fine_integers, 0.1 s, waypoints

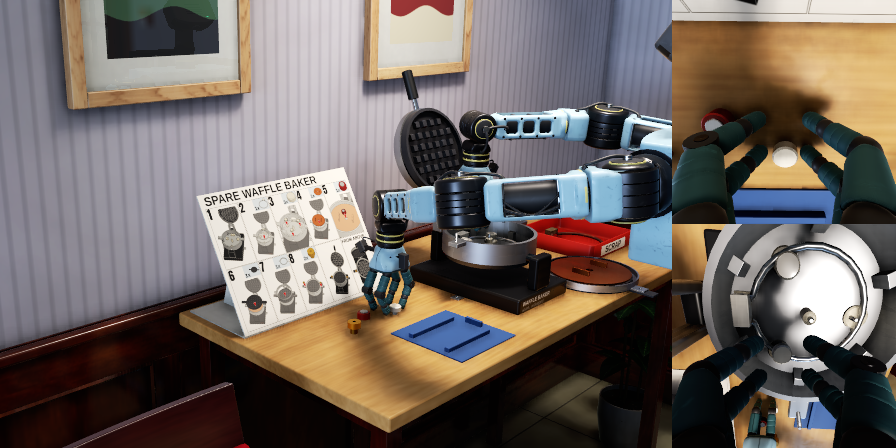R 526 32 161, 0 0 -100, -100 -8 0, 35, tips 19 -26 131, 19 25 131, -19 25 131, -19 -25 131. L 558 281 19, 0 0 -100, -1 -100 0, 32, tips 19 24 131, 19 -24 131, -19 -24 131, -19 24 131. Base. Camera -495 1502 664, 68 -68 -28, -71 -71 1
52586,3234,16118,-23042,21320,13,3513,1864,-2588,13112,1857,2545,13114,-1857,2528,13098,-1857,-2512,13067,55828,28147,1853,-31400,121,-22,3230,1858,2435,13104,1857,-2416,13101,-1857,-2411,13083,-1857,2416,13072,0,0,0

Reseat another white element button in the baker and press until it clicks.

52521,3254,15305,-17986,25744,0,3539,1865,-2654,13098,1857,2554,13108,-1857,2604,13085,-1857,-2520,13062,55815,28149,1843,-31423,246,16,3201,1858,2433,13107,1857,-2461,13120,-1857,-2448,13091,-1857,2454,13080,16,-29,-6
